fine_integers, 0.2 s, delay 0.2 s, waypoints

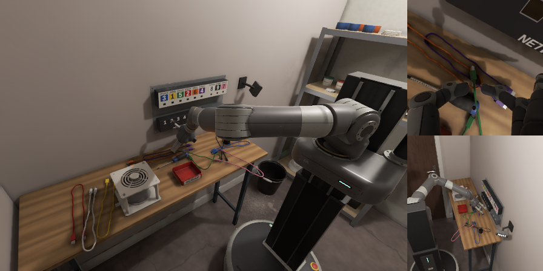R 314 -643 874, 13 -44 -89, -91 -42 8, 22, tips 0 -24 158, 30 125 157, 0 22 160, -30 123 159. Base. Camera 784 146 1562, -53 -64 -55, -80 60 7
31352,-64334,87358,23599,-14801,5000,2249,0,-2391,15811,3034,12484,15686,0,2188,16026,-3034,12275,15880,0,0,0

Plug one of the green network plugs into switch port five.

31980,-65454,86343,23671,-14913,4990,2268,0,-2376,15853,3034,12479,15692,0,2235,16065,-3034,12472,15728,30,0,1
